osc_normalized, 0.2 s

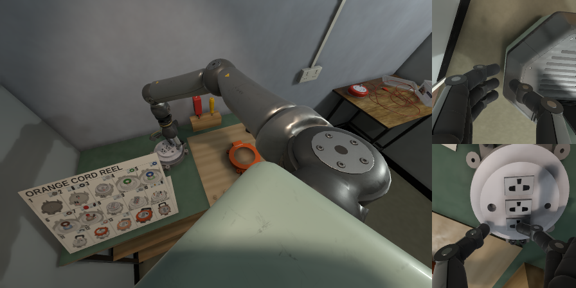R 621 -265 884, -5 0 -100, 100 8 -5, 38, tips 0 -31 145, 23 102 129, 0 25 143, -23 100 132. L 120 284 435, 1 -1 -100, 1 -100 1, 13, tips 0 17 145, 23 -15 147, 0 -15 147, -23 -15 147. Base. Head -46 52. Camera 104 -53 1538, 43 -44 -78, -72 -70 0

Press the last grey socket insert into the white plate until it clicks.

[0.000, 0.001, -0.004, 0.000, 0.000, 0.000, 0.29, 0.000, 0.000, 0.000, 0.000, 0.000, 0.000, 0.000, 0.011, 0.005, 0.000, -0.001, 0.007, 0.000, 0.000, 0.000, 0.000, 0.000, 0.000, 0.78, 0.000, 0.000, 0.000, 0.000, 0.000, 0.000, 0.000, 0.000, 0.000, 0.000, 0.000, 0.000, 0.000, 0.000, 0.000, 0.000, 0.000]
